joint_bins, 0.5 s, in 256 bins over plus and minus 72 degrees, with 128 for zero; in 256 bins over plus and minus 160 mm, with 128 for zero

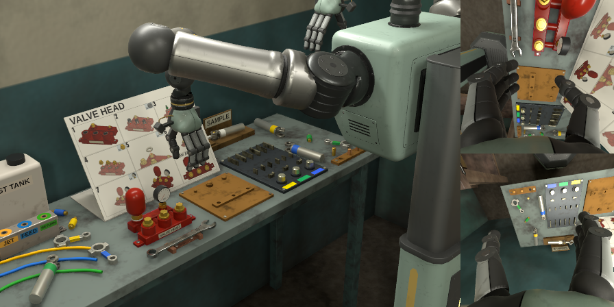R joints 151 36 -132 110 -75 43 62, 474 -241 397, 0 0 -100, 0 100 0, 126, tips 0 -75 145, 23 74 147, 0 74 147, -23 74 147. L joints 118 54 -123 114 -75 11 -28, 477 310 185, 0 1 -100, 100 8 0, 62, tips 0 40 145, 23 -39 147, 0 -39 147, -23 -39 147. Torso joints 784. Base. Camera -693 1105 873, 70 -57 -43, -64 -77 -3

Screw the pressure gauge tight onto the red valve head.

128 128 128 128 128 128 128 255 128 128 128 128 128 128 128 128 128 128 128 128 130 129 129 133 127 127 132 142 128 128 128 128 128 128 128 128 128 128 128 128 128 128 128 128
